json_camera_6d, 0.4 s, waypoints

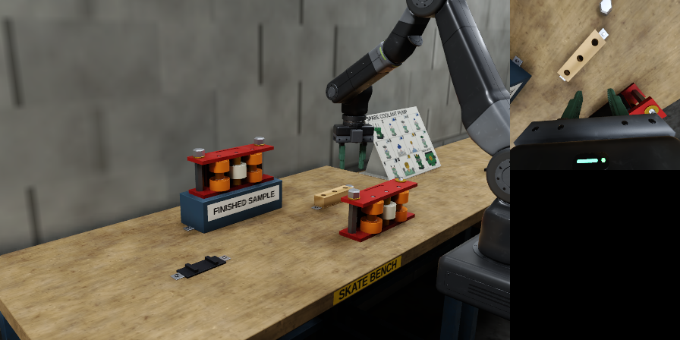R 290 -16 1429, 0 96 26, 100 -2 5, 47. Base. Camera 504, -1 -96 -26
{"arm": {"position": [0.290, -0.016, 1.429], "rotation": [-0.055, -0.262, 0.963, 0.999, -0.018, 0.052], "gripper": 0.047}, "base": [0.000, 0.000, 0.000]}

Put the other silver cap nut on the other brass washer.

{"arm": {"position": [0.305, -0.015, 1.520], "rotation": [-0.615, -0.205, 0.761, 0.788, -0.166, 0.593], "gripper": 0.047}, "base": [0.000, 0.000, 0.000]}
